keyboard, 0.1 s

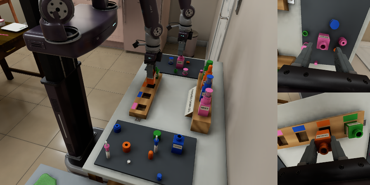R 65 546 839, -1 100 -1, 32 2 95, 37. L 252 534 1060, 0 100 0, 36 0 93, 57. Base. Camera 646, 0 62 78, 100 -1 0

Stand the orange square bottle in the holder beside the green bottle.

R> f2 x3
